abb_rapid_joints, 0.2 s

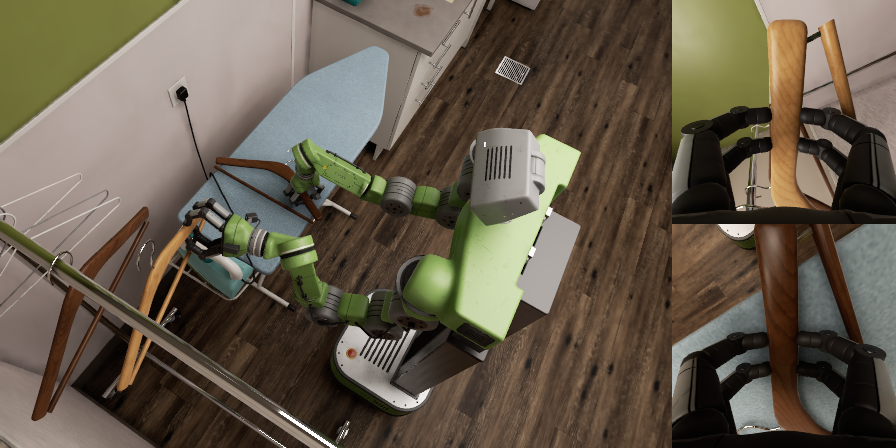R joints -13 5 59 44 127 138 78, 556 -91 878, 0 0 -100, 46 89 0, 25, tips 18 -22 129, 18 19 129, -18 20 129, -18 -21 129. L joints 16 13 44 114 149 98 124, 597 348 1335, 96 29 -3, -15 42 -89, 24, tips 19 21 129, 18 -19 129, -18 -19 129, -18 22 129. Torso joints 689. Camera 154 625 2257, 16 -44 -88, -85 -51 10
T_ROB_R: MoveAbsJ [-12.7,5.2,59.4,43.9,127.1,138.4,77.5], vmax, fine, tool0;
T_ROB_R: g_MoveTo 24.7;
T_ROB_R: Set_thumb [18.4,-21.6,129.1];
T_ROB_R: Set_index [18.4,19.1,129.3];
T_ROB_R: Set_middle [-18.4,19.9,129.1];
T_ROB_R: Set_ring [-18.4,-21.2,129.1];
T_ROB_L: MoveAbsJ [15.6,12.8,43.7,113.7,148.7,97.9,123.6], vmax, fine, tool0;
T_ROB_L: g_MoveTo 24.4;
T_ROB_L: Set_thumb [18.8,21.3,129.1];
T_ROB_L: Set_index [18.4,-19.2,128.7];
T_ROB_L: Set_middle [-18.4,-19.3,129.0];
T_ROB_L: Set_ring [-18.4,21.6,129.3];
Set_torso [689.3];

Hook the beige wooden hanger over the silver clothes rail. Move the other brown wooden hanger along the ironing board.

T_ROB_R: MoveAbsJ [-12.5,5.2,59.3,43.9,127.2,138.2,77.5], vmax, fine, tool0;
T_ROB_R: g_MoveTo 10.1;
T_ROB_R: Set_thumb [18.4,-6.3,120.6];
T_ROB_R: Set_index [18.4,-4.8,115.2];
T_ROB_R: Set_middle [-18.4,-4.3,114.0];
T_ROB_R: Set_ring [-18.4,3.9,113.9];
T_ROB_L: MoveAbsJ [15.3,12.7,43.8,113.8,148.4,98.0,123.3], vmax, fine, tool0;
T_ROB_L: g_MoveTo 9.5;
T_ROB_L: Set_thumb [18.4,7.3,121.0];
T_ROB_L: Set_index [18.4,5.2,113.9];
T_ROB_L: Set_middle [-18.4,4.0,114.1];
T_ROB_L: Set_ring [-18.4,-4.5,113.3];
